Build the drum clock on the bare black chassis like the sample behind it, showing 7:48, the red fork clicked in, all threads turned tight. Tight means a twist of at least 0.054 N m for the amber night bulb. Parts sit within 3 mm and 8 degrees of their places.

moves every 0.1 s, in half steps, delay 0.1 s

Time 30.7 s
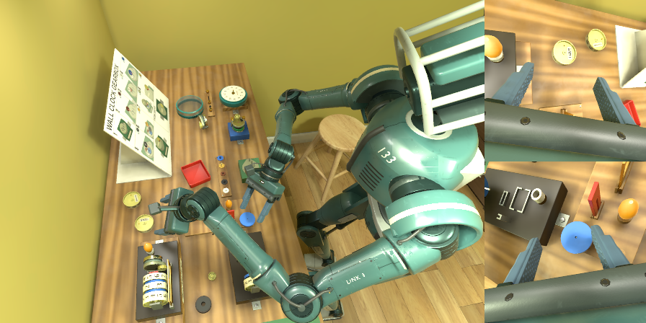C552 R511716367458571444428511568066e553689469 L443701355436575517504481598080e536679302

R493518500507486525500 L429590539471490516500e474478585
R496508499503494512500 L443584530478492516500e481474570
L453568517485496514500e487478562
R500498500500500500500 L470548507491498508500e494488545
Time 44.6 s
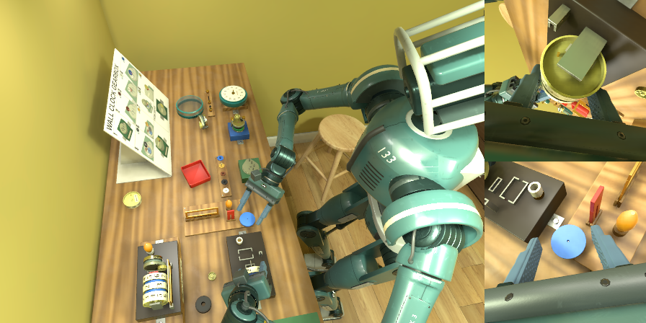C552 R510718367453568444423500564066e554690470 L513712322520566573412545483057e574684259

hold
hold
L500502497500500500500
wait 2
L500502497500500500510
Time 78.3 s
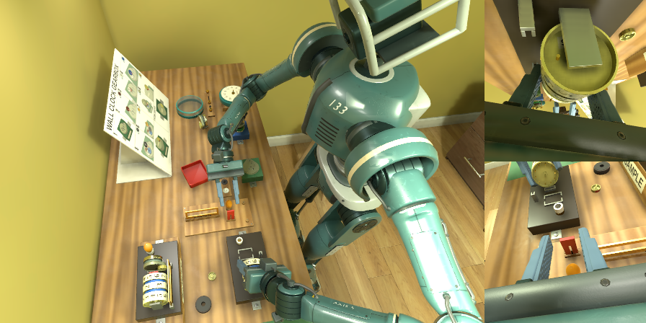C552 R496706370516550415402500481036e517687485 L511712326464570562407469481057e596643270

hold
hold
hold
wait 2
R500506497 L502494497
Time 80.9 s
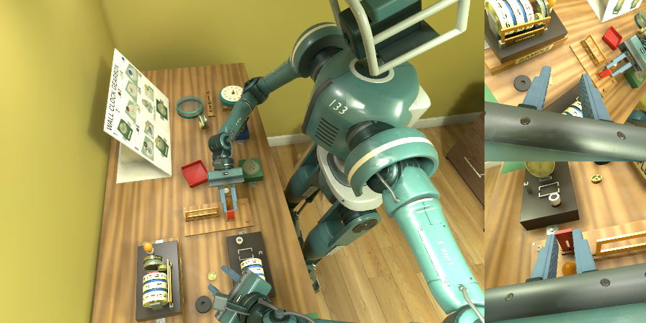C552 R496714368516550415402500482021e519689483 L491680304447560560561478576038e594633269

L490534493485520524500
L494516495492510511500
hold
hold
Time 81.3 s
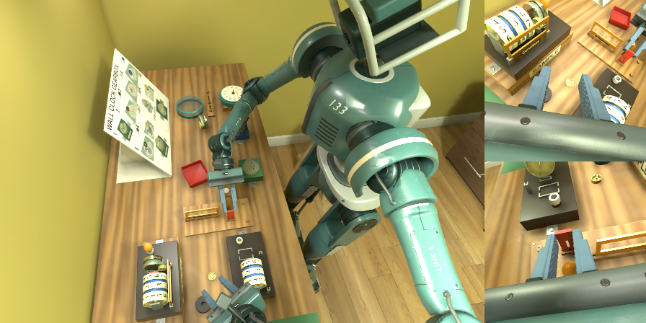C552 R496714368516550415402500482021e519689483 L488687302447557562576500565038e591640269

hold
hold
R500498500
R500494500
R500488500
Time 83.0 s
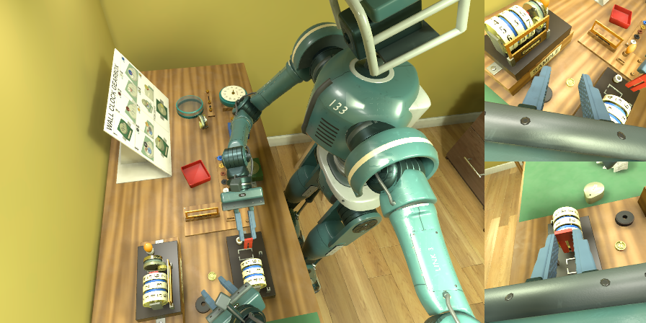C552 R510693332516551416402500481021e510686450 L488687302447558562576500565038e591640269

R507520483
R501514496
R500508500
hold
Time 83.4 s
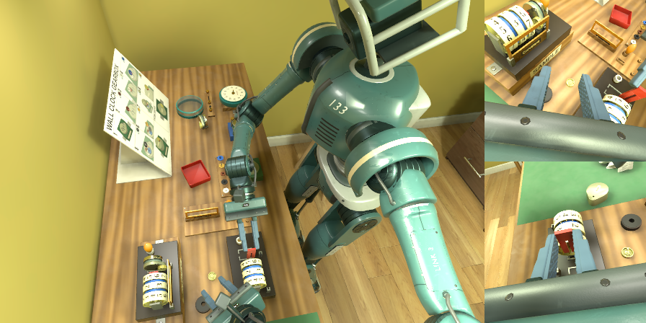C552 R510696330516551415402500482021e512687448 L488687302447558562576500565038e591640269

hold
hold
R500506497
R500510493499502502500
R502516491
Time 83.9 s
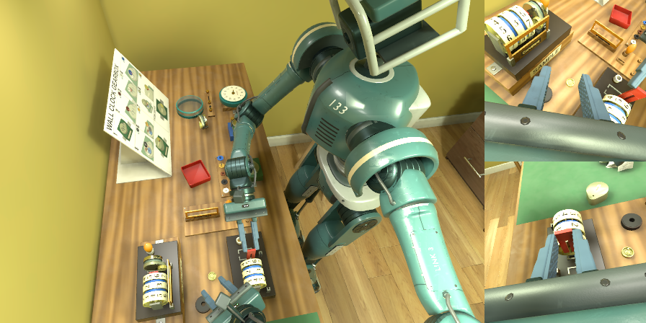C552 R510697330516551415402500482021e512687448 L488687302447558562576500565038e591640269

R502520494
R500528497
R500532500498502499500
R500534500
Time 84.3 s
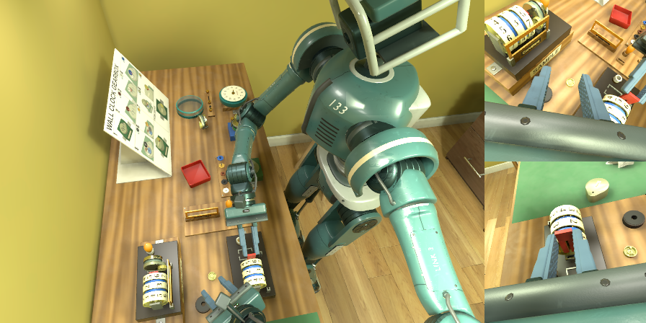C552 R511701328515551415402499483021e513689447 L488687302447558562576500565038e591640269

R500532500
R500524500
R500514500
R500508500
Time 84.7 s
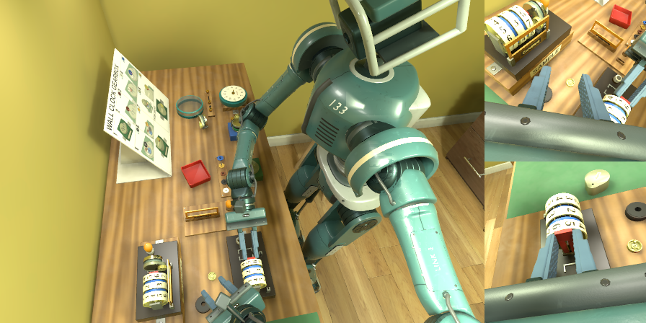C552 R511707328514550415401500483021e516691448 L488687302447558562576500565038e591640269

hold
R500500500
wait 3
R500502500
R500508500
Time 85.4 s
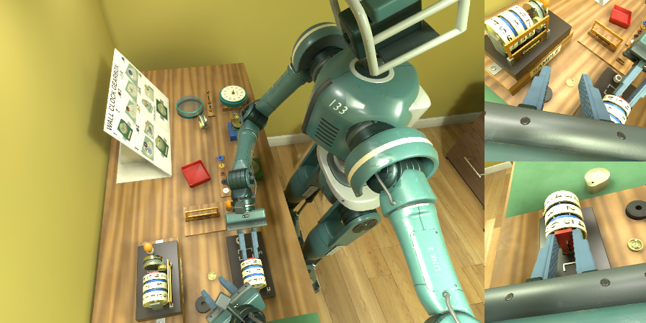C552 R511708328514550415401500483021e516691448 L488687302447558562576500565038e591640269

R500512500
R500516500
R499518502
R500520503
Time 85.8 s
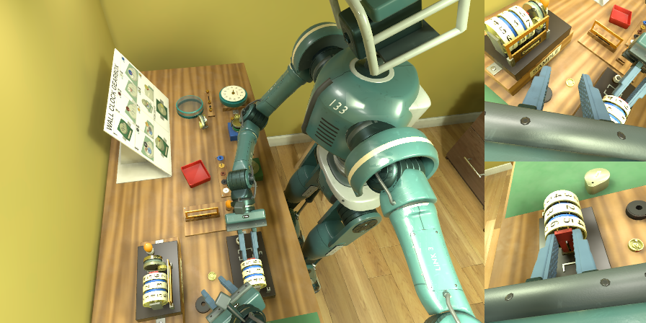C552 R511708328514549414401500483021e516691448 L488687302447558562576500565038e591640269

R500522503
R500520503
R500516503
R500510503
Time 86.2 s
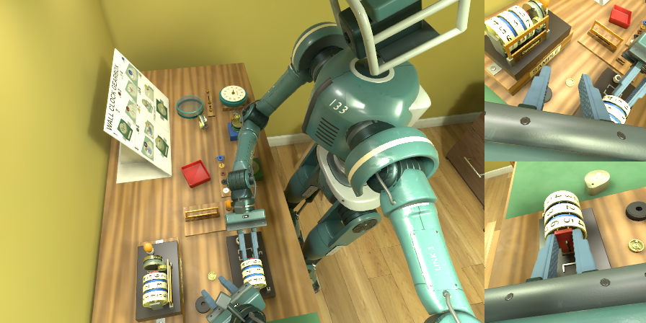C552 R511708328514548413401499483021e516691449 L488687302447558562576500565038e591640269

R500506503
R500500503
hold
hold
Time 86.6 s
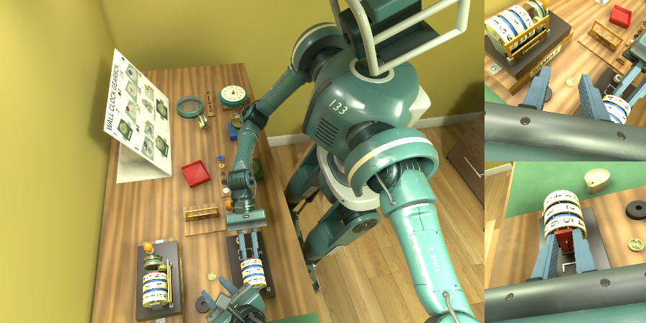C552 R511708328514549414401500484021e516691449 L488687302447558562576500565038e591640269

R500498503
R500496503
hold
hold
R502498501
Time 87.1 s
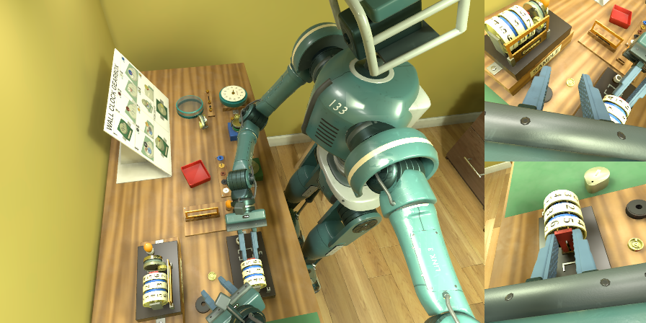C552 R511708328514550415401500484021e516691448 L488687302447557562576500565038e591640269

R502500501500498500511
hold
R499502502
hold
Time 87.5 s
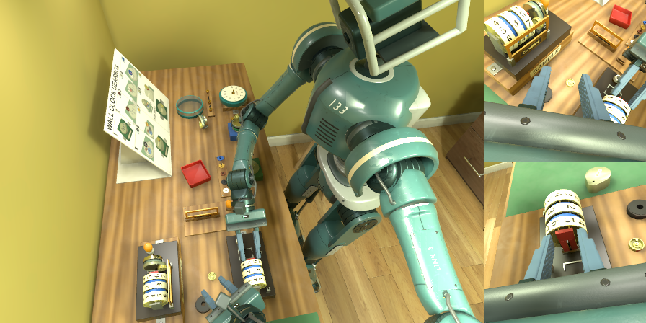C552 R511708328515550415402500483032e516691448 L488687302447558562576500565038e591640269

hold
hold
R499496504
R497490510
R494480525500502500500
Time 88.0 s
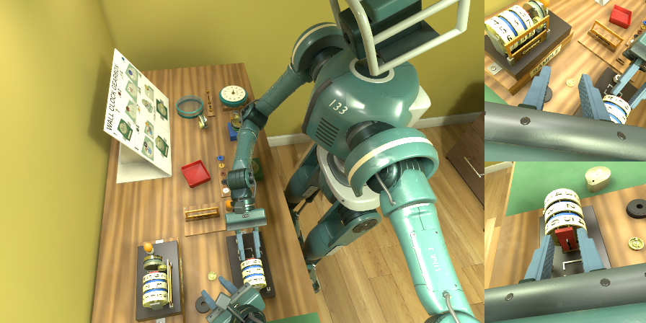C552 R511708329515550415402500483032e516691449 L488687302447558562576500565038e591640269

R491474543500506500536
R484470565503510500500
R477470582505516496500
R469476599506524495500
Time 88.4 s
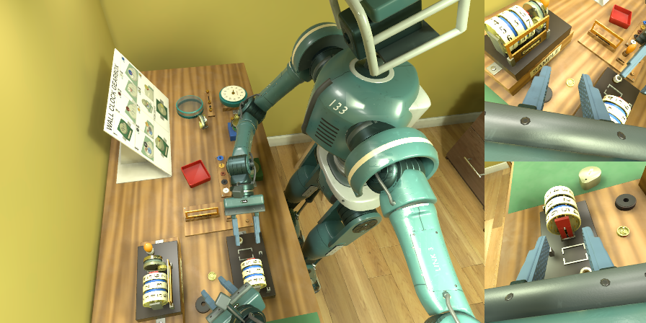C552 R508702340510551415401500488050e515691457 L488687302447557562576500565038e591640269

R466482609506528495500
R464488620508530496500
R462492619508532496500
R462496619509532494500
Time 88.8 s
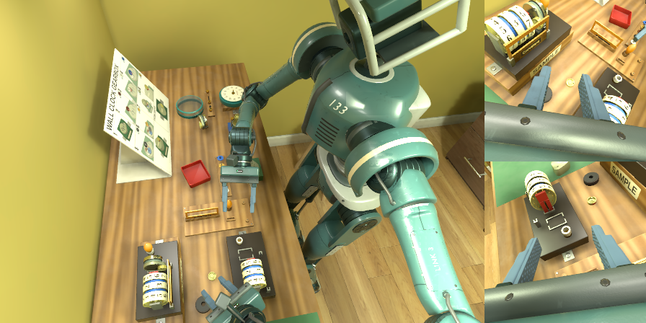C552 R501699363495556417400503508068e518691476 L488687302447557562576500565038e591640269

R462496619509532494500
R461498623509532494500
R461500623508532496500
R461502623508532496500
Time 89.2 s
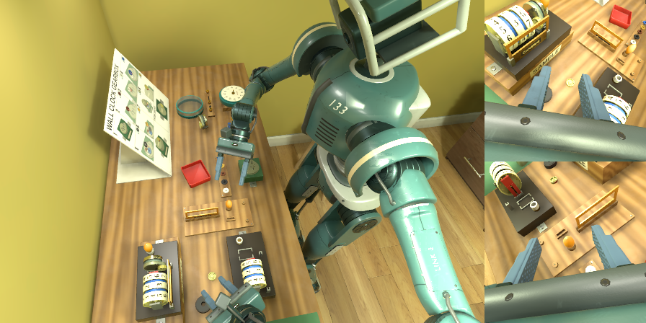C552 R492698392476561425406505534068e527684502 L488687302447557562576500565038e591640269

R463504622509532494500
R461506623509534494500
R461506623508534496500
R462508626508532496500
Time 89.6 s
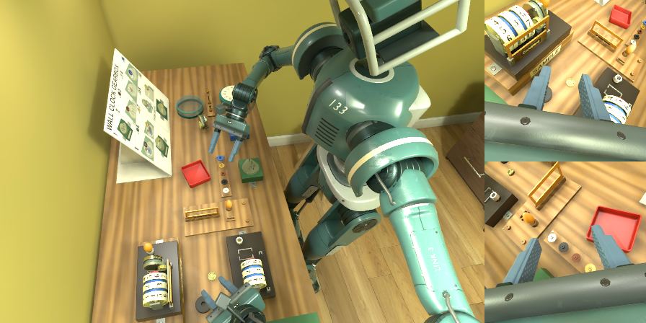C552 R486698414463566434415506553068e535675515 L488687302447557562576500565038e591640269

R465510625509532494500e539392568
R466512624509532494500e530380557
R465512625508532496500
R465516625508532496500
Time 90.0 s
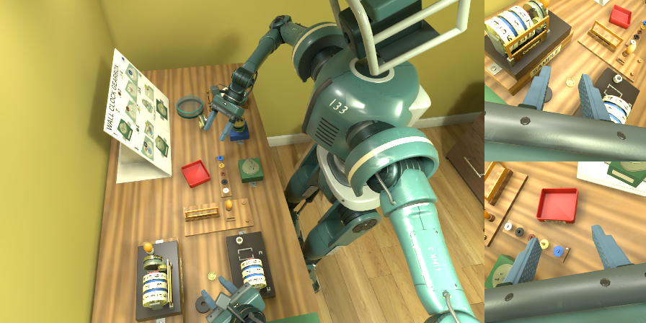C552 R477700443451571450432504573068e544646532 L488687302447557562576500565038e591640269

R466518624511532496500
R468522618511532496500
R469526609508528496500
R473528587505522496500
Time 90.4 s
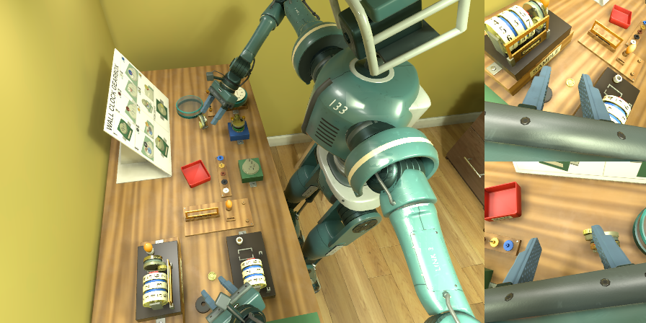C552 R471704465444575464447501585068e544626534 L488687302447557562576500565038e591640269

R478528561504516498500
R486524532504510498500
R491518513
hold
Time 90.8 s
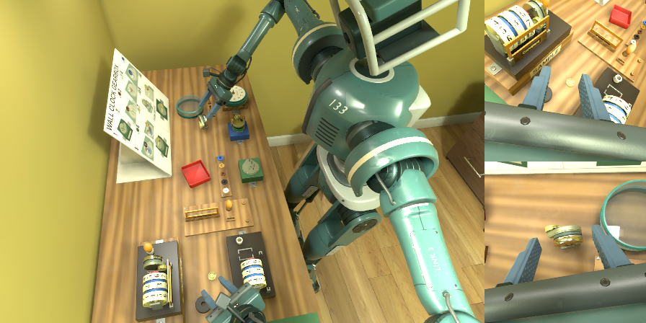C552 R467709476442577472456500590068e544624534 L488687302447558562576500565038e591640269

hold
R500500500
hold
R500502500
R500506497500502500500
R500512497
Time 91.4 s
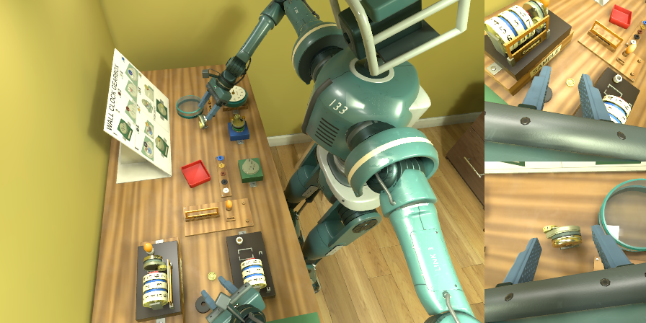C552 R467710476442577472457500590068e544626534 L488687302447558562576500565038e591640269

R498522496499502502500
R498534496
R498540496
R498540499
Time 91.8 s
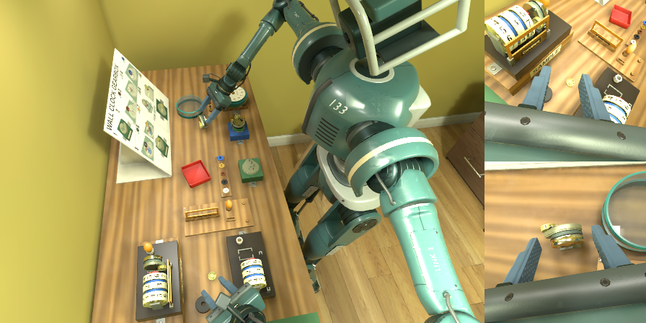C552 R466716475442576473458500591068e545635534 L488687302447558562576500565038e591640269

R498528499
R498518499
hold
R500502500
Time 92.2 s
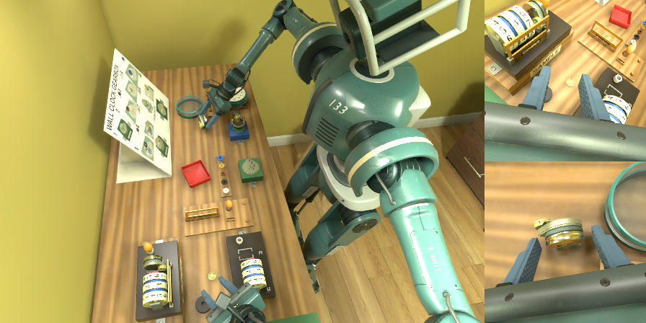C552 R466721475442577473458500591068e546640534 L488687302447558562576500565038e591640269

hold
R500500500500500500473
hold
hold
hold
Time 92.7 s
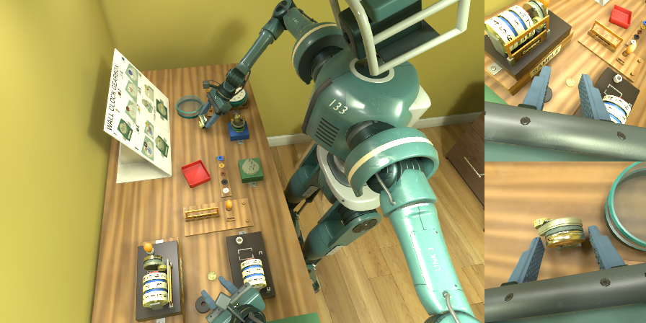C552 R466721475442577473458500591051e546640534 L488687302447558562576500565038e591640269

hold
hold
hold
R500500500500500500504
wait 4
R500496500
R500492500
R502482494
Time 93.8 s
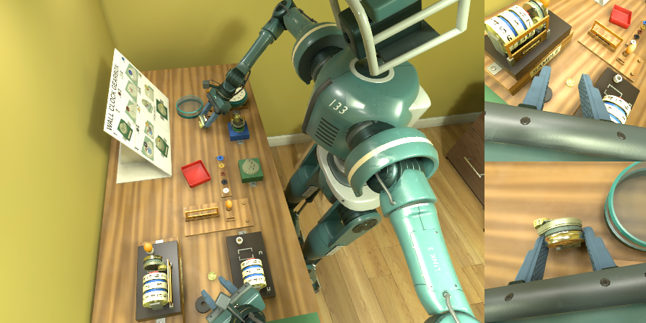C552 R466721475442577473458500591048e546640534 L488687302447558562576500565038e591640269

R503472485500496500500
R509460464500490500500
R516452442500484500500
R523448415499476502500
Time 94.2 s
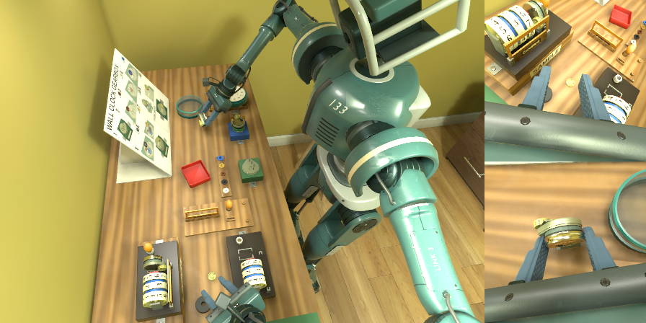C552 R467715472443577471455500589048e545637534 L488687302447558562576500565038e591640269

R528450394499472502500
R532456382499468502500
R534464376500466500500
R535470375500466500500e462604454
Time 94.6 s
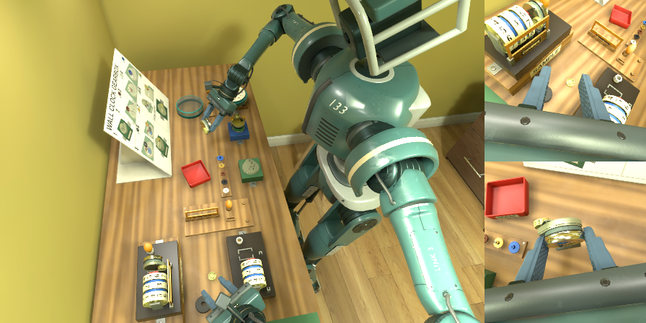C552 R474705448450577459437500577048e543652530 L488687302447558562576500565038e591640269

R537472373499466502500e450598440
R537474376499466502500e442588430
R537478376500466500500e436582418
R538482374500464500500
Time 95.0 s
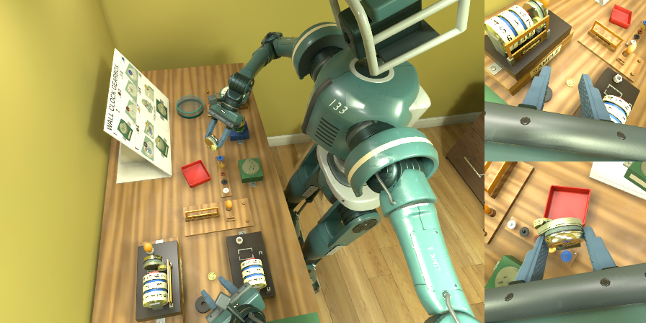C552 R480700426460577450422499562048e534667520 L488687302447558562576500565038e591640269

R538488374500464500500
R539490377498466499500
R539492377498466499500
R539496377499466502500
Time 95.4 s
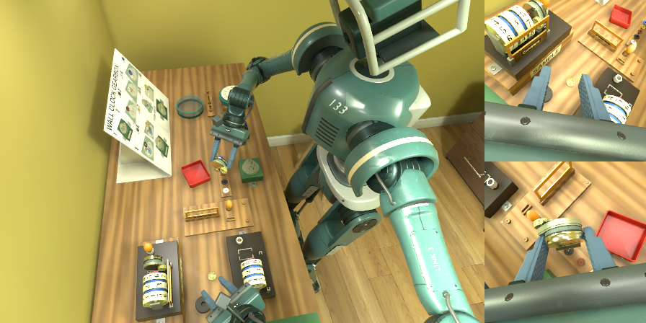C552 R489697396476577441407500538048e518682494 L488687302447558562576500565038e591640269

R540500375499466502500
R537502378500466500500
R537506378500466500500
R537512378498466499500
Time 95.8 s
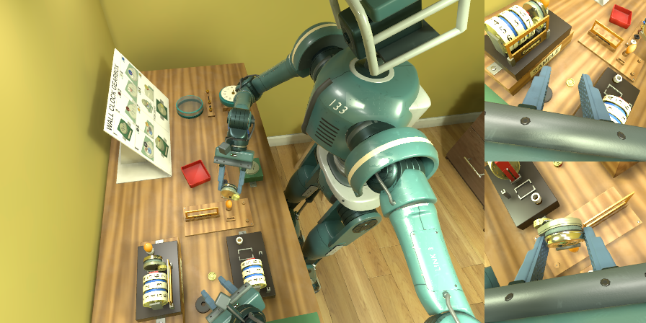C552 R496697373489577437401500517048e511685476 L488687302447558562576500565038e591640269

R538520381497468500500
R534528393499470502500
R530536405499474502500
R521538431498480499500
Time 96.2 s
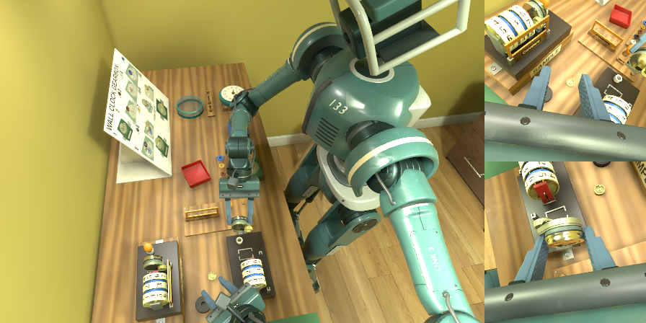C552 R504702349504577436400499493048e508684454 L488687302447558562576500565038e591640269

R513536455498488499500
R504526478
R502518494
R499508502
